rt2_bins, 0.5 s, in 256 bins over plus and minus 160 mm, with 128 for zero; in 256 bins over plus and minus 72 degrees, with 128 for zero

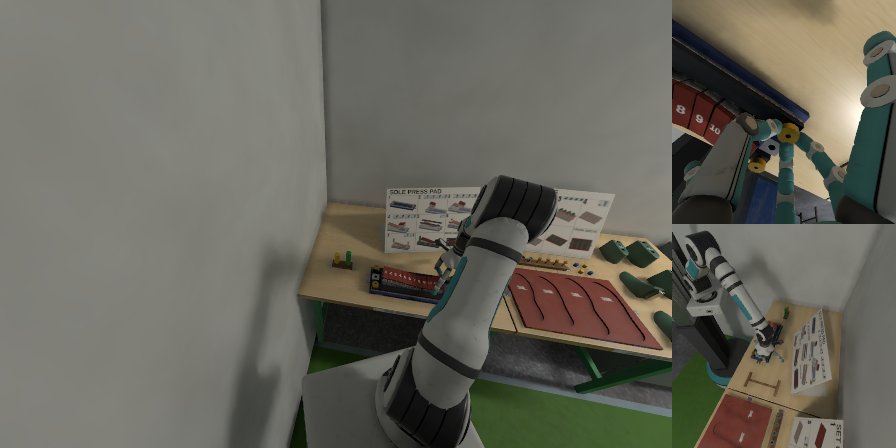R 409 -385 848, -12 7 -99, -67 -74 3, 17, tips 0 -17 146, 110 -36 130, 14 15 148, -4 11 144, -110 -36 132. Base. Camera 21 167 1634, 70 -16 -69, -23 -97 0

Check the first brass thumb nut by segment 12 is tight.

0 129 129 128 128 128 98 252 128 128 128 128 128 128 128 128 128 128 128 128 128 128 128 128 128 128
